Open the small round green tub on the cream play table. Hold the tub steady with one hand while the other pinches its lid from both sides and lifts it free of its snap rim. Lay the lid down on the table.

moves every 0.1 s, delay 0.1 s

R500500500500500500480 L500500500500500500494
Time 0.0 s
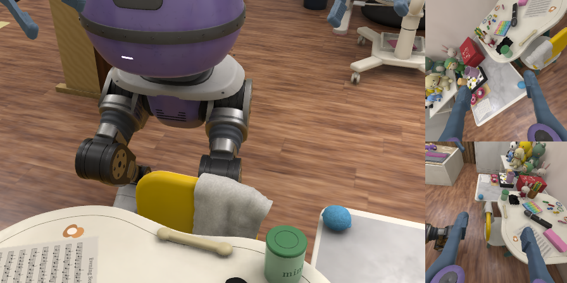C535 R433572446576552462450509414100e347589518 L560569437478567429428538558100e593579538

R502501497500500501500 L499504497500501501500
R505502492501500502500 L499510493500501503500
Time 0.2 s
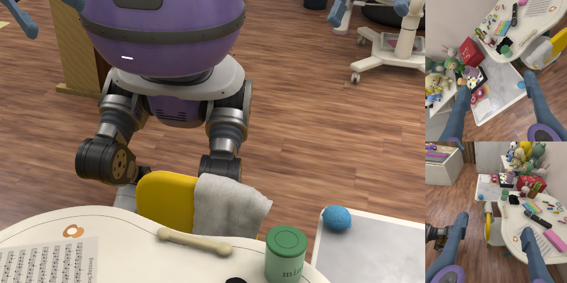C535 R433573446576552462450509414090e348589517 L560570436478566429428538558096e593579538

R510505484501500503500 L498520485500502505500
R515507475501501504500 L496530476501503507500
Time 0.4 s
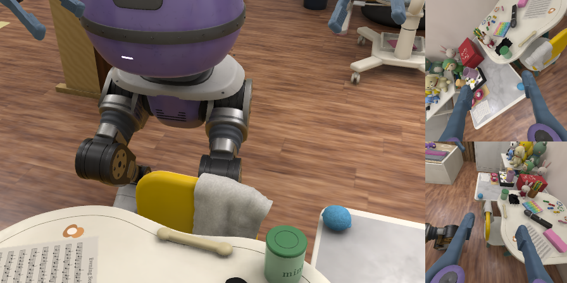C535 R434573444575554462450509414080e348589516 L560572434475566429427536559094e592580538

R519510470501501505500 L495538471501504508500
R521511467501501506500 L494542469500504508500
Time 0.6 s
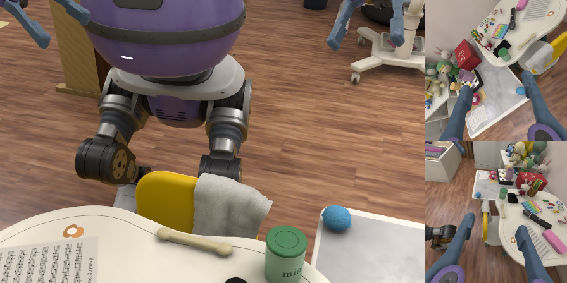C535 R438575438573557462449508414080e352588510 L559580428470565430427531561094e592581537

R521512467501501506500 L493542469500503509500
R520513467502501506500 L492542469500503509500
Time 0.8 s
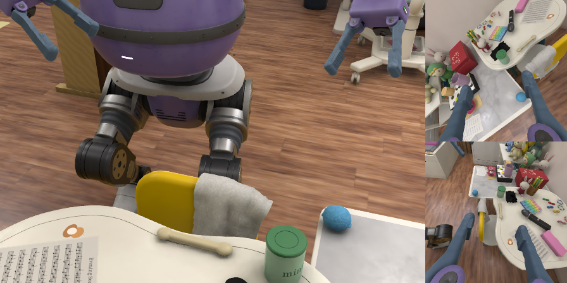C535 R443578430570560462449507414080e357587503 L557589422464563431427527563094e591583534

R520514467502501505500 L490542470500504508500
R520514467501501505500 L489542470500504508500
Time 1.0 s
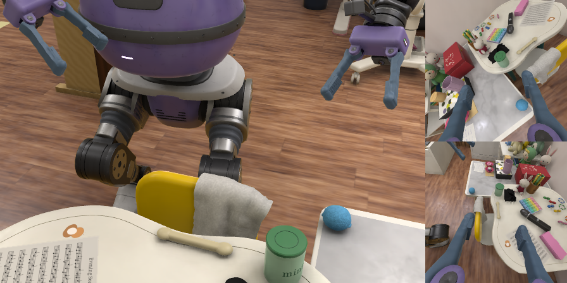C535 R447581423568564463448506415080e362585497 L555598415458561433427521565094e590585530

R520515468501501506500 L488542470501504509500
R520516468501501506500 L487542471501504509500
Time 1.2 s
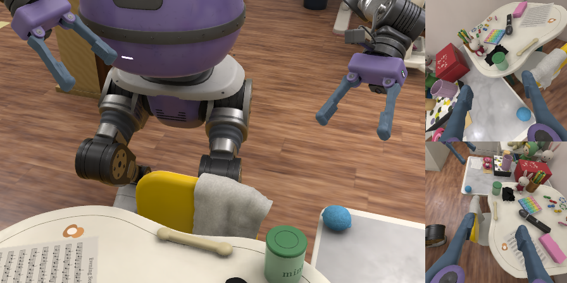C535 R452584416565567464447505415080e367583491 L553608408452558435428516568094e589587524

R520517468501501505500 L485542472500503508500
R519517468501501505500 L483543473500503508500
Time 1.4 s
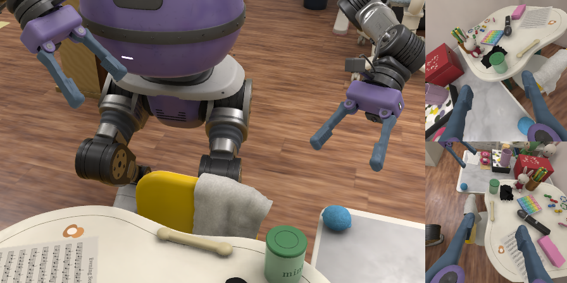C535 R456588409561570464447504415080e373581486 L550617402446555437429511570094e586591518

R517517470500501505500 L483539475501503508500
R516516474500501505500 L483534478501503508500
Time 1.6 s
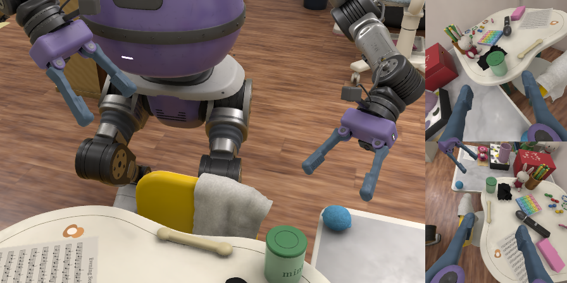C535 R460591402559573465446502416080e379578482 L546626396441552438431506572094e582595512

R512512481501501504500 L486526484500503506500
R507507487500501503500 L490517490500502504500
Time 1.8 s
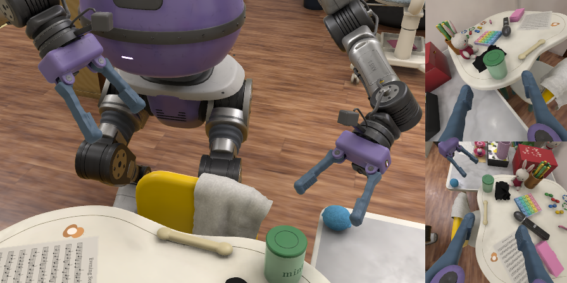C535 R464595396555576465446501416080e387574477 L542635391436548440433501574094e574599504

R503504493 L494508495500501502500
hold
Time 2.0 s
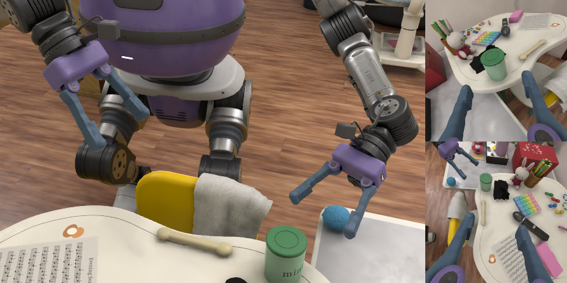C535 R465596394554576465446500416080e388573477 L540636390434547441433500574094e573600502

hold
L500500500
L497502497
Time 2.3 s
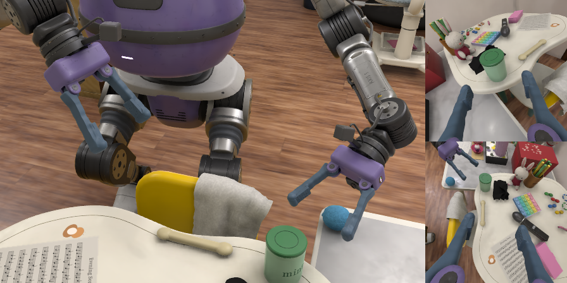C535 R465596394554576465445500416080e389573476 L540637390434547441433500575094e572600502

L492505493
L485511486e484506485
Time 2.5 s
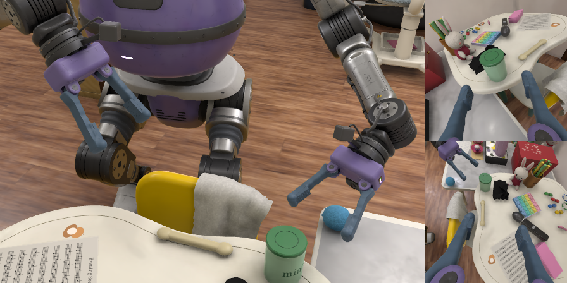C535 R465596394554576464445500416080e389573477 L539637389434547441433500575094e572600501

L480516481
L477517478
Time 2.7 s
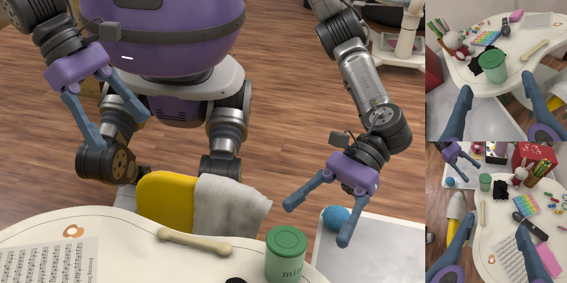C535 R465596394554576464445500416080e389573477 L536639387434547441433500575094e569601498

L478516478
L480514481
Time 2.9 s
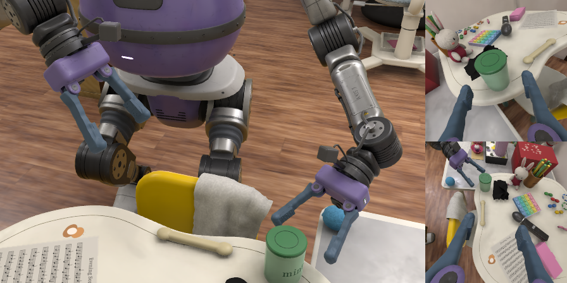C535 R465596394554576464445500416080e389573477 L531643382434547441433500575094e564602493

L484512485
L489508490
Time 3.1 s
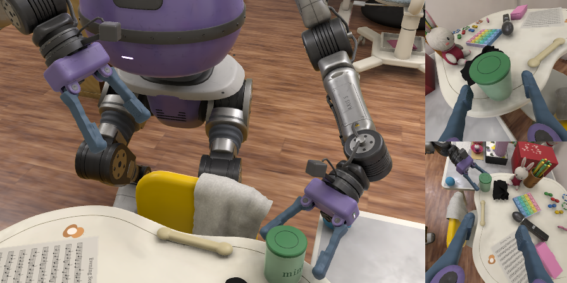C535 R465596394554576464445500416080e389573477 L527646377434547441433500575094e560603488

L493505495
L498502498
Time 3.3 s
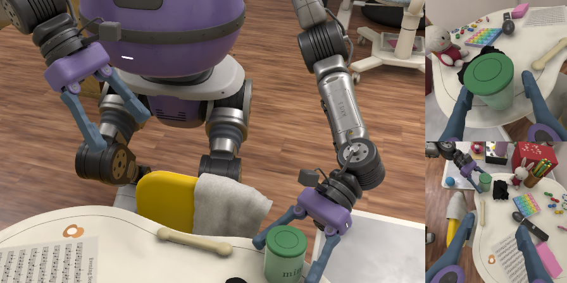C535 R465596394554576464445500416080e389573477 L524648375434547441433500575094e557602485

hold
hold
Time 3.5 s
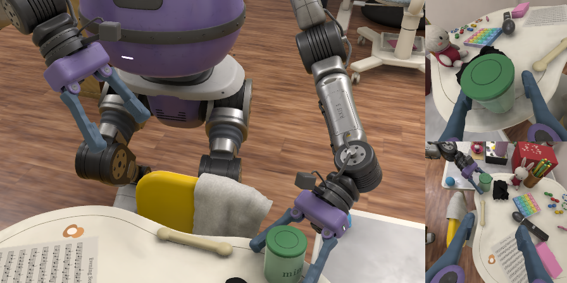C535 R465596394554576464445500416080e389573477 L523649374434547441433500575094e556602484

L500500500500500500460
L500500500500500500460
L500500500500500500460
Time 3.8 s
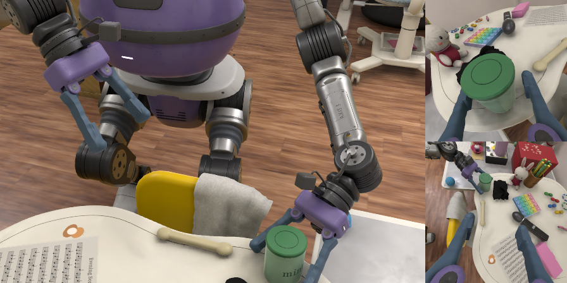C535 R465596394554576464445500416080e389573477 L523649374434547441433500574094e556602484

hold
L500500500500500500472
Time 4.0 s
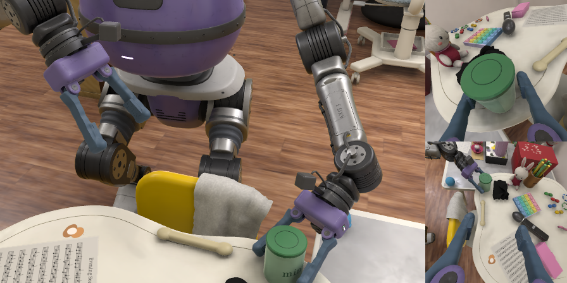C535 R465596394554576464445500416080e389573477 L523649374434547441433500574065e556602484

hold
hold
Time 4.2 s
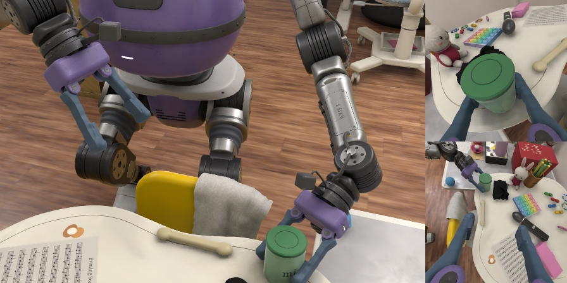C535 R465596394554576464445500416080e389573477 L523649374434547441433500574060e556602484

hold
hold
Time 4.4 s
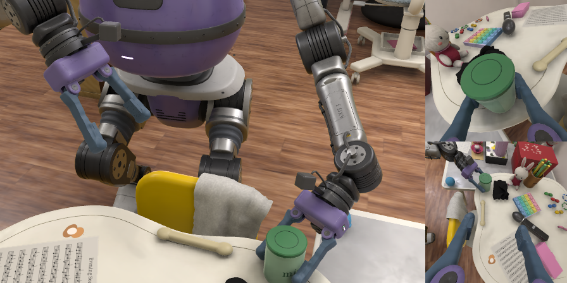C535 R465596394554576464445500416080e389573477 L523649374434547441433500574059e556602484

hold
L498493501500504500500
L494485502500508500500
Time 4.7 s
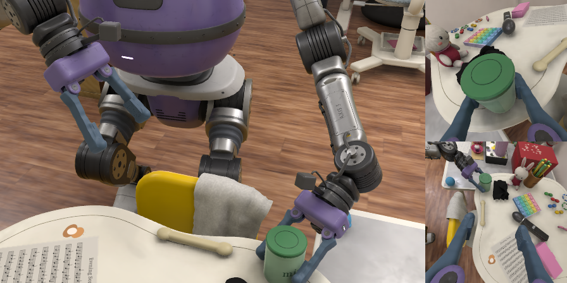C535 R465596394554576464445500416080e389573477 L523649375434547442434500575059e556602484

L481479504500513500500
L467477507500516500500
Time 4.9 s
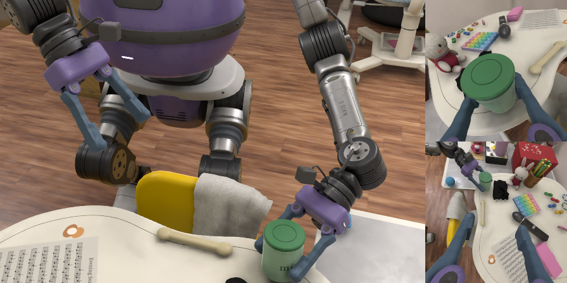C535 R465596394554576464445500416080e389573477 L521645375430547447440500580060e557601483

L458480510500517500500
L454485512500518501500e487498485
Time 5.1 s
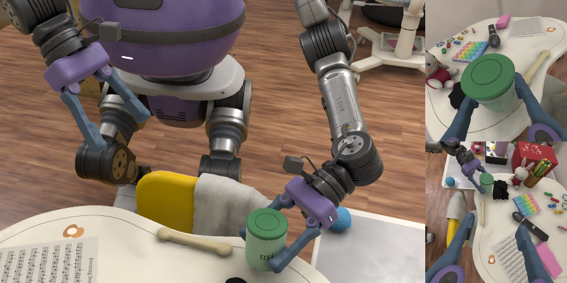C535 R465596394554576464445500416080e389573477 L513640377424547456450501587061e558600481

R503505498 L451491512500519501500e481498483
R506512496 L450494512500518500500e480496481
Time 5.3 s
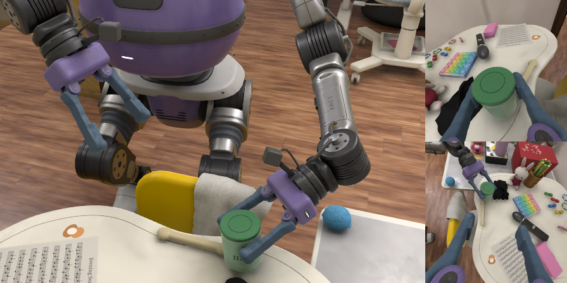C535 R465596394554576464445500416080e389573477 L502637380418547467463500593061e555599478

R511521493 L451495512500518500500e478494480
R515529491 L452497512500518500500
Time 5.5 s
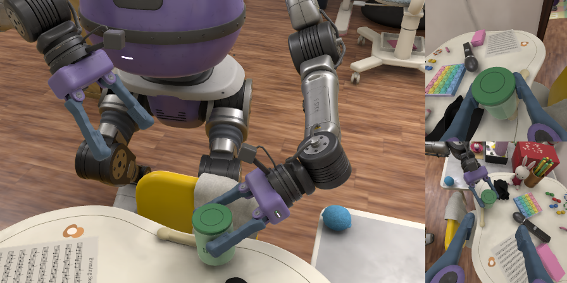C535 R467600393554576464445500416080e391574476 L491636383414547479476500597061e551599474

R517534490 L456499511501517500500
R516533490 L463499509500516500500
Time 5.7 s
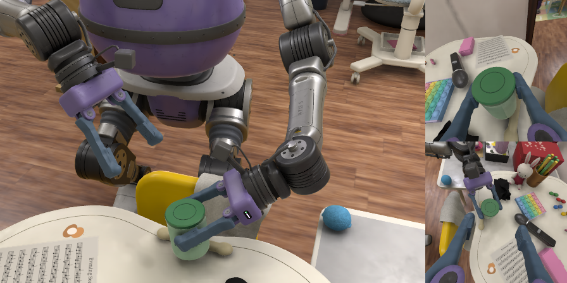C535 R470607390554576465446500416080e395574476 L481635385412547491490500599061e545597469

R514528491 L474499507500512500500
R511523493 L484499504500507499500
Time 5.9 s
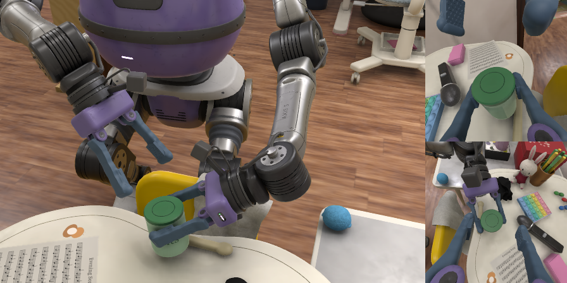C535 R474614388554576465446500416080e400574476 L473635387411546501501500600059e540595465

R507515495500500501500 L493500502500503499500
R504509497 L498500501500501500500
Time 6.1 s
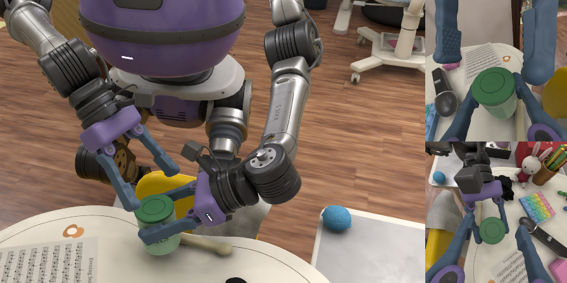C535 R476619387554576465446500416080e405573476 L470635388412547504505500600059e537593462

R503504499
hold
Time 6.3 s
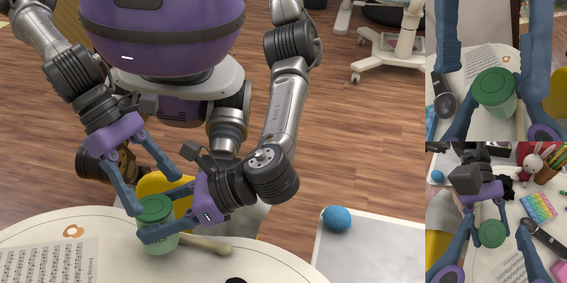C535 R477620386554577465446500416080e408572475 L470635388412547505506500600059e537593462

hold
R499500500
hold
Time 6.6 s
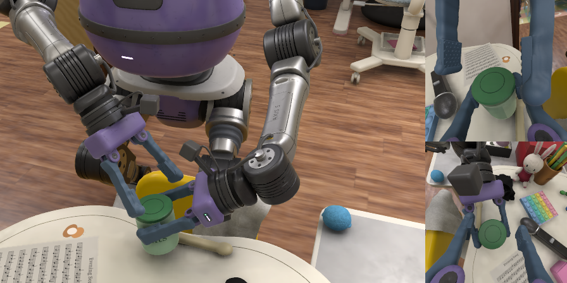C535 R477620386554577465446500416080e408572475 L470635388412547505505500600059e537593462

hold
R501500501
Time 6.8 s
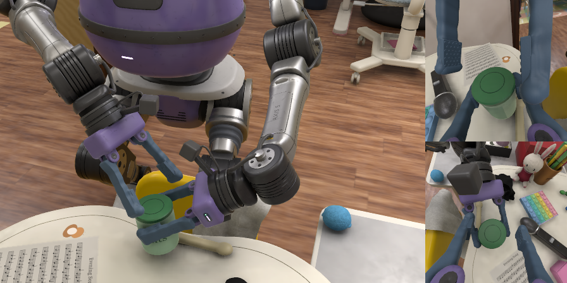C535 R477620386554577465446500416080e408572475 L470635388412547505505500600059e537593462

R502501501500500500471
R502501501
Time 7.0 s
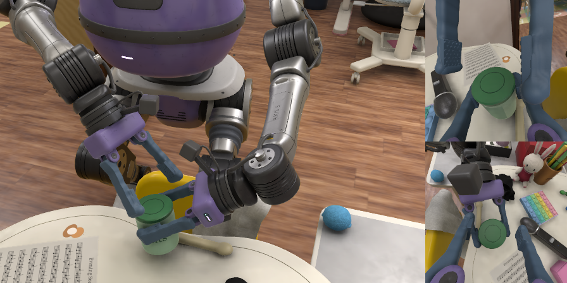C535 R477620386554577465446500416080e408573476 L470635388412547505505500600059e537593462

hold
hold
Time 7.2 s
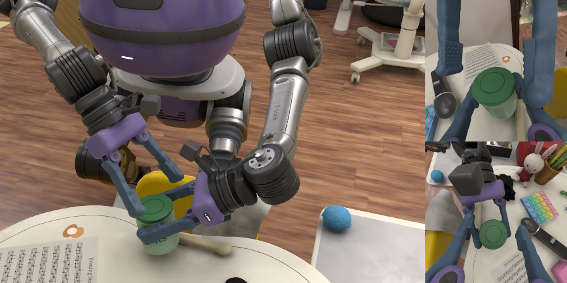C535 R477620387554577465446500416077e408573476 L470635388412547505505500600059e537593462

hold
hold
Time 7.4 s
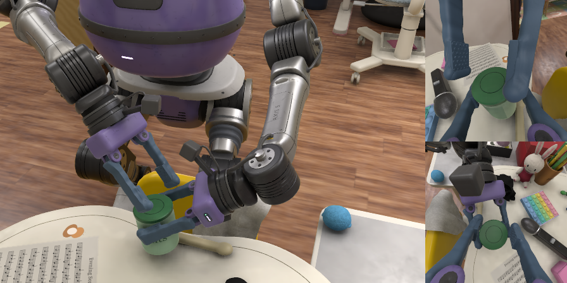C535 R477620387554577465446500416051e408573476 L470635388412547505505500600059e537593462

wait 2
R497500499500501499529 L498500499500499501500
R494500499500503499500 L494501499
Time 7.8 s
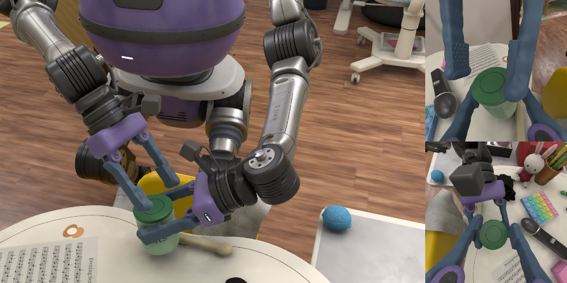C535 R477620387554577465445500416051e408573476 L470635388412547505505500600059e537593462

R490502498500504500500 L489504499500498502500
R488503498500504500500 L486506498500497504500
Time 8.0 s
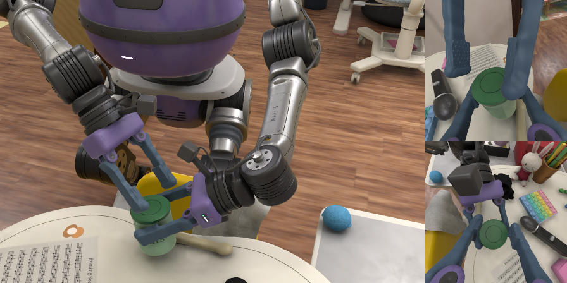C535 R475621386553576463443500418057e407573476 L468635388411546504504500600059e536593462

R487505498500505499500e492509505 L487509498500497504500
R488507498499505499500 L489511499500497503500
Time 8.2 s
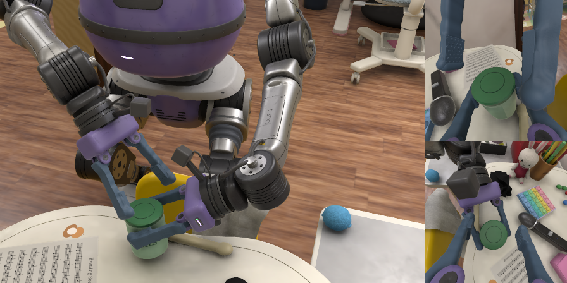C535 R472622386552576461440500420080e404576477 L465638387409542501501500600059e532593462

R491510498499504500500 L494511499500497503500
R494510498500504500500 L497510500500497503500
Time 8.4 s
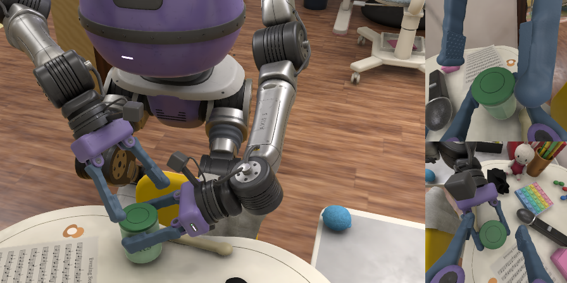C535 R470623386551576459438500422080e403577478 L463640387409541500500500600059e531593462

R497509500500503500500 L499506499500498503500
R499505500499502500500 L500504500500499502513
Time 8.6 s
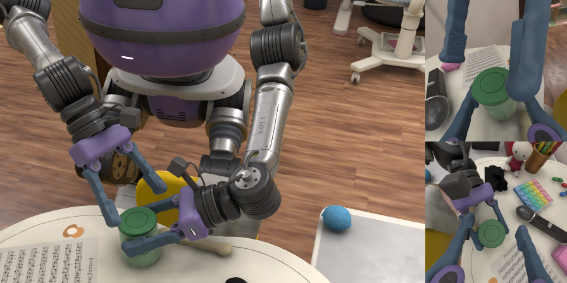C535 R469625385550576458435500424080e403578478 L463642387408538498498500600059e530594462

R500502500 L500502500500499500500
hold
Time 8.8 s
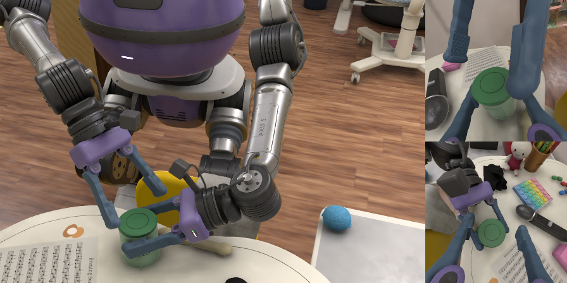C535 R469626385549575457434500425080e403579479 L463642387407537497497500600065e529593462

hold
R500500500
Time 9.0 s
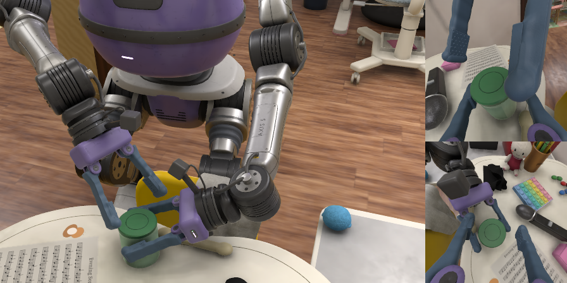C535 R469626385549575457434500425080e403579479 L463642387407538497497500600072e529594463

R500504500 L500504500
R500508500 L500507500500500499500
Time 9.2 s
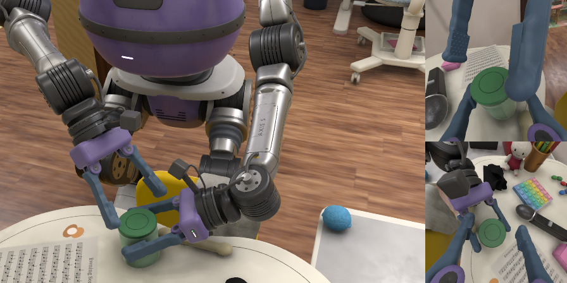C535 R469627385549575457434499424080e403579479 L463642387407538497497500600072e529594463

R501513500 L501510500500500498500
R500516500 L501511500500500498500
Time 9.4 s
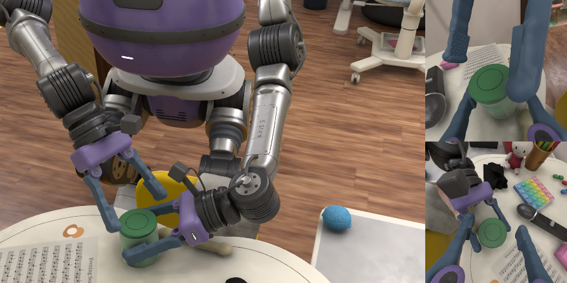C535 R469629385549575457434500424080e403579479 L463644387408539497496500600072e529593462

R500514500 L500509499500500498500
R500508500 L500505499
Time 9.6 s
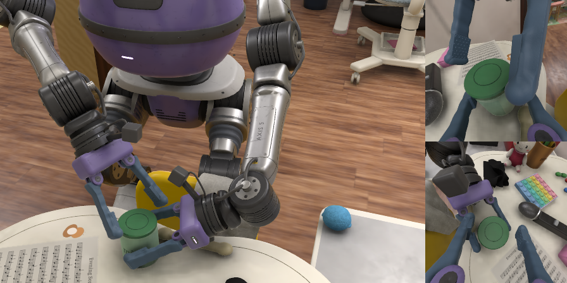C535 R469632385549575457434500425080e404579479 L463647387408540497497500600072e528593461

L501503500
R500501500
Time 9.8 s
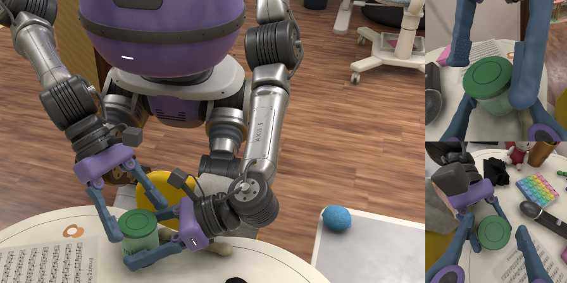C535 R469634385549575457435499424080e405579480 L463648387409541497497500600072e527592460

hold
L500499500500500500478
